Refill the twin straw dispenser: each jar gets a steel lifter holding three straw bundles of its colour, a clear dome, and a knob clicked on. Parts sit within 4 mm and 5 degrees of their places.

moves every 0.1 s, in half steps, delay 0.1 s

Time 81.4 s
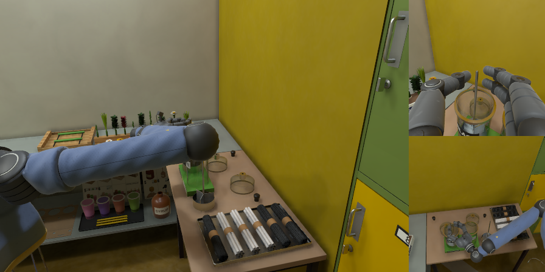C523 R471629607575501566566501425024t500476676i515522678m485522678e491590461

R508516509
R508518509
R509516506
R506514506
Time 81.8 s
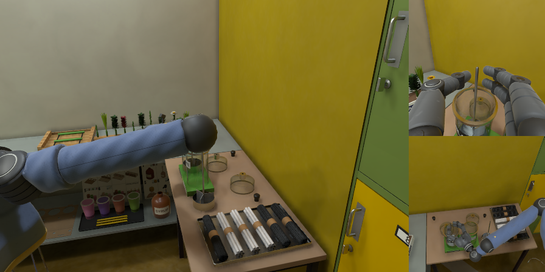C523 R474633609575501566566501425024t500476676i515522678m485522678e490584464

R508512505
R505510504
R502506503
hold
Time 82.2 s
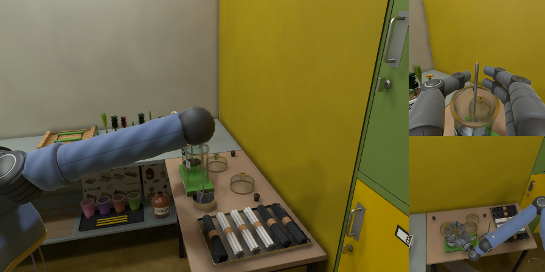C523 R476636610575501566566501425024t500476676i515522678m485522678e488580467

hold
hold
hold
hold
